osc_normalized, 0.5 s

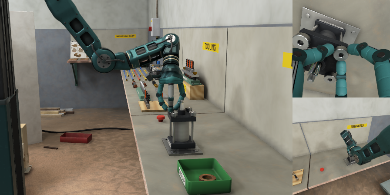R 511 -86 147, 0 0 -100, 25 97 0, 26, tips 0 -23 152, 18 10 153, -18 10 152. Base. Camera 192 -1298 433, 18 96 -20, 98 -18 -1

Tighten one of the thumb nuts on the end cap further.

[0.001, -0.001, -0.006, 0.001, 0.006, 0.247, 0.58, 0.000, -0.002, 0.007, 0.015, 0.007, 0.000, -0.006, 0.006, 0.004, 0.000, 0.000, 0.000]
